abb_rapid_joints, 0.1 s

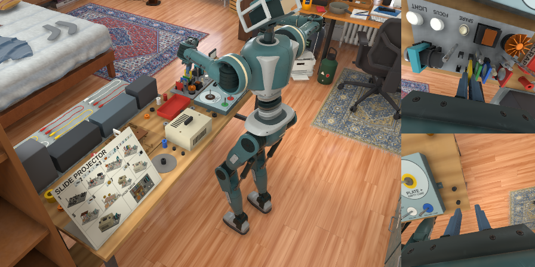R joints 76 85 -83 101 -92 84 1, 390 -473 152, 1 0 -100, 26 -96 0, 31. L joints 91 -1 -115 53 96 -67 71, 587 5 97, 17 5 -98, -27 96 0, 5. Torso joints 447. Base. Camera -797 1195 1201, 55 -51 -67, -69 -73 -1
T_ROB_R: MoveAbsJ [76.3,84.8,-82.9,100.7,-92.4,83.5,0.7], vmax, fine, tool0;
T_ROB_R: g_MoveTo 30.8;
T_ROB_L: MoveAbsJ [90.5,-0.9,-114.7,53.4,95.6,-67.2,70.6], vmax, fine, tool0;
T_ROB_L: g_MoveTo 4.7;
Set_torso [446.6];
Set_base [0.0,0.0,0.0];

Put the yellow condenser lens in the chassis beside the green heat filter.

T_ROB_L: MoveAbsJ [89.9,-1.2,-114.8,52.8,95.3,-67.0,70.9], vmax, fine, tool0;
T_ROB_L: g_MoveTo 0.0;
